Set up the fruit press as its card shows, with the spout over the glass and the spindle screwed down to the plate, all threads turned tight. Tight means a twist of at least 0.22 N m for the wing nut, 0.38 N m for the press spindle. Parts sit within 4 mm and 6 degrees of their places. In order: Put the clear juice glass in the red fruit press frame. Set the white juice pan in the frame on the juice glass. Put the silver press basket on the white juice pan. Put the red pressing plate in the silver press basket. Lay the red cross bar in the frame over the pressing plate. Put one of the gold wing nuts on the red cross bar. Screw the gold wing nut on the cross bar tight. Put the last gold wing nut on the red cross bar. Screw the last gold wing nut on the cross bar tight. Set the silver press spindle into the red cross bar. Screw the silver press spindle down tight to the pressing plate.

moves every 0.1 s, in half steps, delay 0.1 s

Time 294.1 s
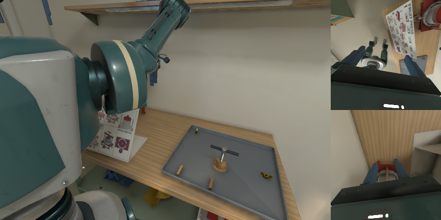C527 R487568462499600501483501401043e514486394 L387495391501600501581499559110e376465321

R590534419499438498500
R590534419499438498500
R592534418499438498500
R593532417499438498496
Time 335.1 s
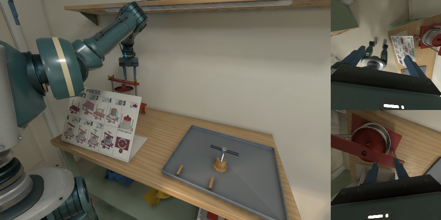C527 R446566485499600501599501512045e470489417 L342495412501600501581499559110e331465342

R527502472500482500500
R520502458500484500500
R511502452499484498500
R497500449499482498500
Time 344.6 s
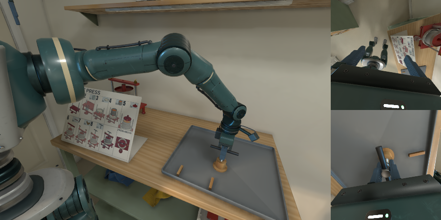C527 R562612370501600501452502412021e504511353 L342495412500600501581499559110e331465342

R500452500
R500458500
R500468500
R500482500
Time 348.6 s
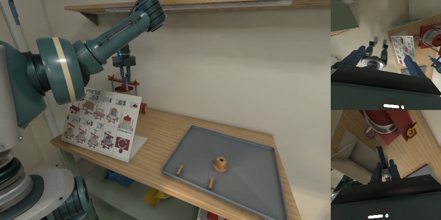C527 R441558461500600500578500562021e483490404 L342495412500600501581499559110e331465342

R440464597501440502500e428500578
R459472600501440502500
R479478604503442501500
R497492584503454501500
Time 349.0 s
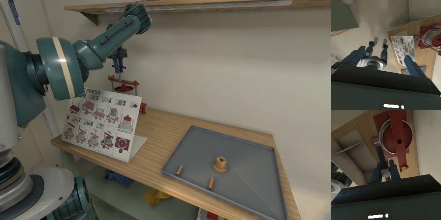C527 R429553481500600499544501590021e467490420 L342495412500600501581499559110e331464342

R504500560503468501500
R507502532503482501500
R503498512
hold
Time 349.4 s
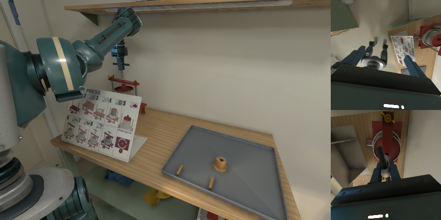C527 R430553492499600500524500597021e462492424 L342495412500600501581499559110e331465342

hold
hold
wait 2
R498498501
hold
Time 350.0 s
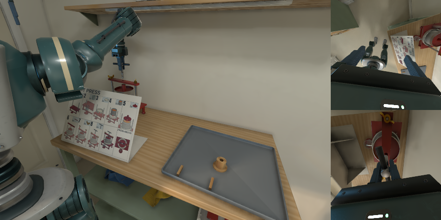C527 R430553493499600500525500597021e462492424 L342495412501600501581499559110e331465342

R500498500
hold
hold
R500510500
R500518500498500501500
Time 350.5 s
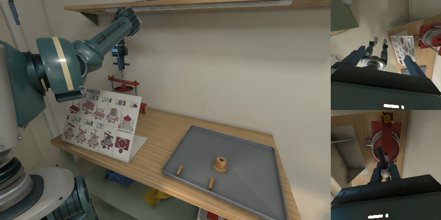C527 R430553493499600500524500597021e462492424 L342495412501600501581499559110e331465342

R502522499
R500516500
R500510500
hold
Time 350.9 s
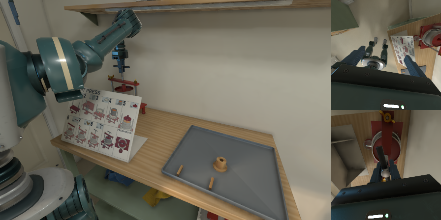C527 R430556493499600500524501597021e462493425 L342495412501600501581499559110e331465342

hold
hold
R502502499500546500500
R502502499500594500500
R502502499500614500500
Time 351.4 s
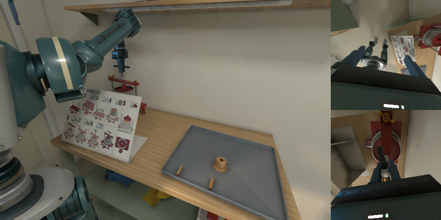C527 R430557493499600500545501589021e461492424 L342495412501600501581499559110e331465342

R500502500500614500500
R500502500500614500500
R500502500500616500500
R502502499500616500500
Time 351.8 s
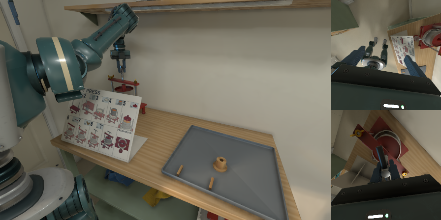C527 R430557493499600501596501527021e458488423 L342495412501600501581499559110e331465342

R502502499500608500529
R502502499500568500500
R500502500500526500500
hold
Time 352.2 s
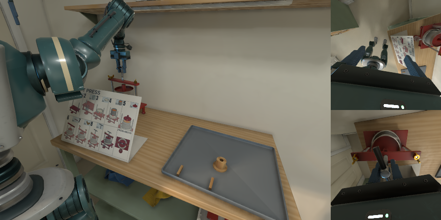C527 R430557492499600501594502466036e455485423 L342495412501600501581499559110e331465342

hold
hold
R497496499500500500536
R483474500
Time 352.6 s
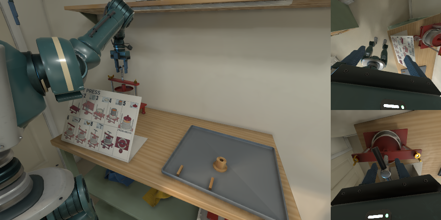C527 R429557493499600501594502465051e455485423 L342495412501600501581499559110e331465342

R467456498499498498500
R452466482499490498500e485486496
R440490468499484498500e501496494
R436500481500480500500e493506507
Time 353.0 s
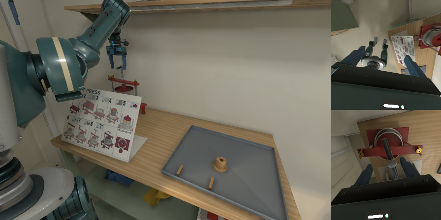C527 R421551490500600500595501469086e453483422 L342495412501600501581499559110e331465342

R438502508500480500500e474518522
R447502536499480503500e459528533
R470502555501480502500
R505502557501480502500
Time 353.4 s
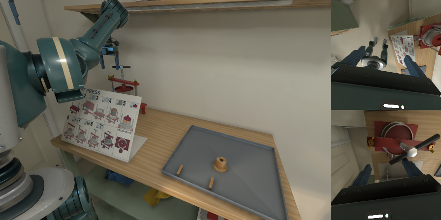C527 R411551493499600500599500483086e445487428 L342495412500600501581499559110e331465342

R535502548501480502500
R558502521500480500500
R566504494500478500500
R562504463502480499500
